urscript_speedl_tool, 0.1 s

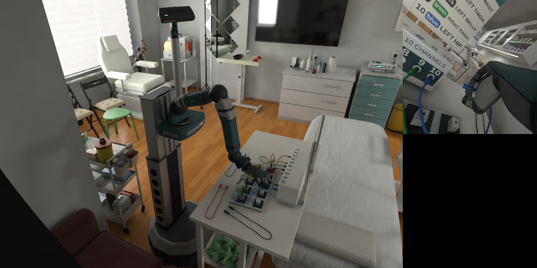R 322 949 1072, 35 88 -31, 66 -47 -59, 0, tips 17 36 106, 18 57 107, 7 45 63. Base. Camera 1915, -1 49 87, 100 3 0

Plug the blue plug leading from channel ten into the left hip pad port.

speedl(in_tool([0.045, -0.026, -0.014, -0.19, -0.73, -1.08]), a=5)
rq_move(255)
set_thumb([-0.001, -0.014, 0.010])
set_index([0.000, 0.015, 0.005])
set_middle([0.000, 0.000, 0.000])
set_base([0.000, 0.000, 0.00])
